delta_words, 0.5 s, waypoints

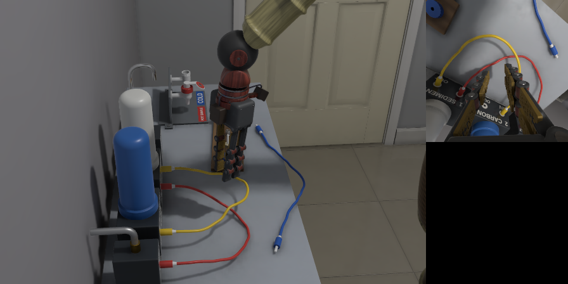R 22 737 987, -8 99 -6, 63 1 -78, 30. Camera 1717, 0 56 83, 100 1 0

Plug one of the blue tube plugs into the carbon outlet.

R right 95 down 19 near 86 ccw 26 tipright 1
